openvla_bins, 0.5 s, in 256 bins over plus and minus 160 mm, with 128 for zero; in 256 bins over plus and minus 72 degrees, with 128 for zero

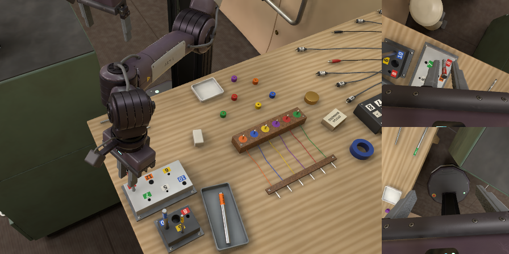R -214 -256 881, -1 58 82, -89 -38 26, 110. L -140 111 756, -15 69 71, -74 -56 38, 21. Camera 784, 1 -58 -81

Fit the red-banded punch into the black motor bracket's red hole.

128 128 128 128 128 128 255 128 130 131 128 128 128 49
